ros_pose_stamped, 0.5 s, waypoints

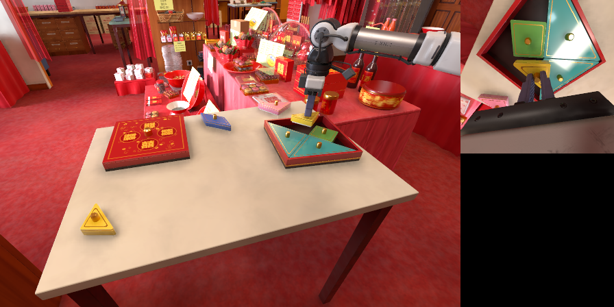R 819 58 109, -1 0 -100, -89 46 0, 14. Base. Camera 200 389 441, 79 -10 -61, -13 -99 -1
pose: {position: {x: 0.8193, y: 0.0576, z: 0.1087}, orientation: {x: 0.520, y: -0.854, z: -0.002, w: 0.002}}
gripper: {position: 0.0139}
base: {forward: 0.0000, left: 0.0000, turn_left: 0.000}

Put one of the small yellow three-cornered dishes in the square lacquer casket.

pose: {position: {x: 0.8349, y: 0.0536, z: 0.0847}, orientation: {x: 0.504, y: -0.864, z: -0.002, w: 0.002}}
gripper: {position: 0.0002}
